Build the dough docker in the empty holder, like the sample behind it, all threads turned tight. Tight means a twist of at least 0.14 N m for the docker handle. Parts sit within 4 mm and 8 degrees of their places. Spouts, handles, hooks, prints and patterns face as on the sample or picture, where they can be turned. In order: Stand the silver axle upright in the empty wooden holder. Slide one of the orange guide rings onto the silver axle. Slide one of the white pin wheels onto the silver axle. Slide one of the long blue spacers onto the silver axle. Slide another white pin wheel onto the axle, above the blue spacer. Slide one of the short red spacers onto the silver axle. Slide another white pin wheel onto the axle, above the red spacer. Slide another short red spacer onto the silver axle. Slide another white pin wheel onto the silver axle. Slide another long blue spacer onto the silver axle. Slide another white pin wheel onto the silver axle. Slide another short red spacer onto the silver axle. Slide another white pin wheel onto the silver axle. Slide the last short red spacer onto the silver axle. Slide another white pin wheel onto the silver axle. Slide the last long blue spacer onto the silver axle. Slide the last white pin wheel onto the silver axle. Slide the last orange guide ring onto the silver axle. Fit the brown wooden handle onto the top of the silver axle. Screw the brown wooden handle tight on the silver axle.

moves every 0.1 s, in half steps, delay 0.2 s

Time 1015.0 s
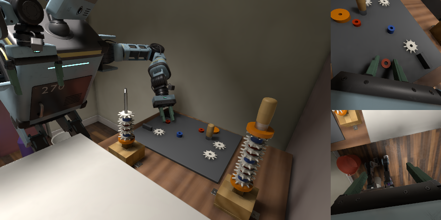C526 R405552385500600499443499418110e367512320 L511607443527570434408500462036e487542551

hold
hold
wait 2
L500484500
L497466497500504500500
L491438486502508499500
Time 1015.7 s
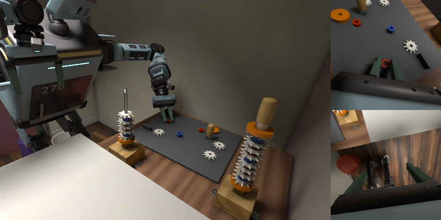C526 R405552385500600499443499418110e367512320 L511606443527571434408500462025e487542551

L484418474500510500500
L474410456500512500500e517466477
L467414442500512500500e530462458
Re498498501 L462418433500512500500e532458446
L459420430500512500500
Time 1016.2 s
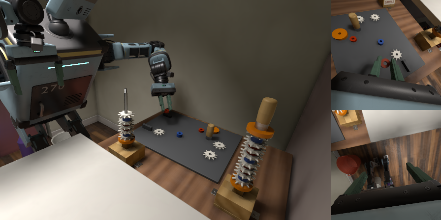C526 R405552385500600499443499418110e367512320 L506587436522571433405500470025e488537550

L459420430500512500500
L460418429500514500500
L461418431500514500500e519448434
L461420431498512501500e514448431
L460420429498512501500e509446429
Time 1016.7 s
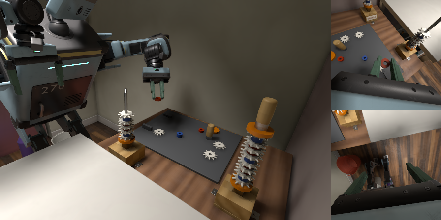C526 R405552385500600499443499418110e367511320 L497568419515571431402500480025e496525534

L460420429500512500500
L459422430500512500500
L457428426500512500500
L453446419498514501500
L450464412498512501500e492468410
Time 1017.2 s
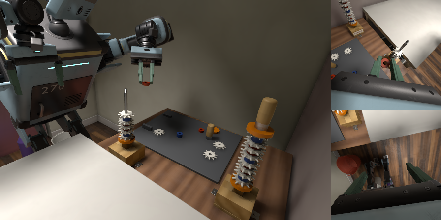C526 R405552385500600499443499418110e367511320 L484544399506571430400500492025e498511515

L456486422500510500500
L466500438499508498500
L481512464
L493514486498502501500
L499512498
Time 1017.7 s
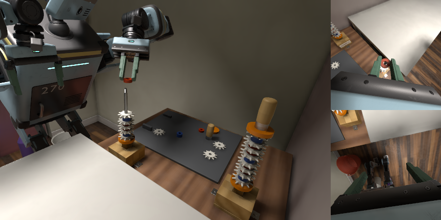C526 R405552385500600499443499418110e367512320 L473538380499571430400500501025e496505493

L500508500
hold
L500502500
hold
hold
hold
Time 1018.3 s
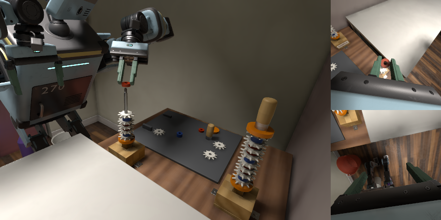C526 R405552385500600499443499418110e367512320 L472541378499570429400500502025e496506491

L497504499
L497510497
L499516496
L499518498
L500522500
L500526500
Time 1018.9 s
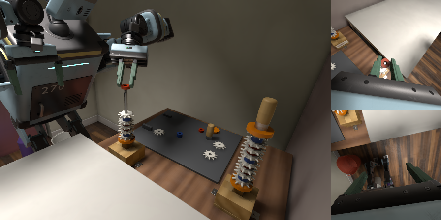C526 R405552385500600499443499418110e367512320 L472543378499571429400500502025e496507490

L500538500
L500552500e505514496
L500566500
L500566500
L500552500
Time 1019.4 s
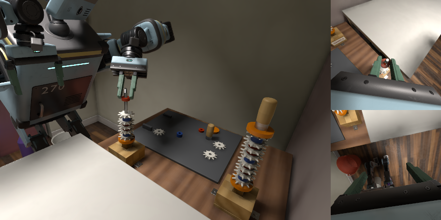C526 R405552385500600499443499418110e367512320 L472554378499570429400500502025e498510490

L500530500500500500511
L500512500
hold
hold
hold
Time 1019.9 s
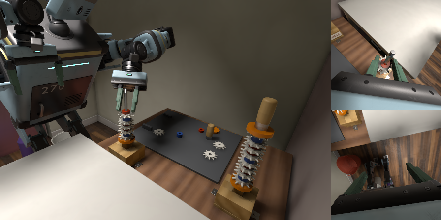C526 R405552385500600499443499418110e367512320 L472564378498570429400500502036e499515489

hold
L501496515
L502492531500498500500
L513488555500496500500e501488557
L528490569500492500510
L561508548500482500500
L593530516502472499500
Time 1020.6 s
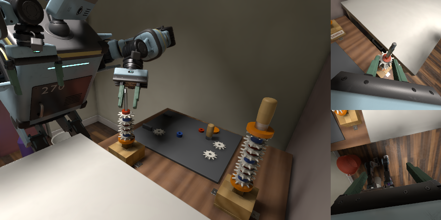C526 R405552385500600499443499418110e367512320 L473562382499570429400500501036e500514495

L608544494503466501500e507520502
L609544490500466500500
L607542490500466500500
L607542492500466500500
L607540490500468500500e505522477
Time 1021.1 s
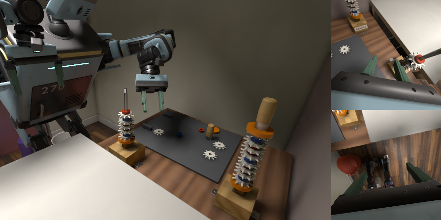C526 R405552385500600499443499418110e367511320 L496569389516571431403500477046e501519502

L607542490500468500500e504522469
L607540490499466498500e503524467
L605542491499466498500e503526459
L605544491500466500500e500530451
L600546490500466500500e497534450
